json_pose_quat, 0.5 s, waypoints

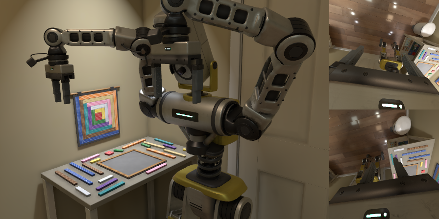R 397 -309 450, 1 0 -100, 3 -100 0, 50. L 359 184 510, 0 0 -100, 0 -100 0, 110. Base. Camera 851 624 628, -70 -68 -22, -69 72 -3
{"right": {"position": [0.397, -0.309, 0.450], "rotation": [0.002, -1.000, -0.015, -0.003], "gripper": 0.050}, "left": {"position": [0.359, 0.184, 0.510], "rotation": [0.000, 1.000, 0.000, 0.000], "gripper": 0.110}, "base": [0.000, 0.000, 0.000]}

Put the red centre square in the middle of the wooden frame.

{"right": {"position": [0.282, -0.415, 0.352], "rotation": [0.000, -0.999, -0.032, 0.001]}}
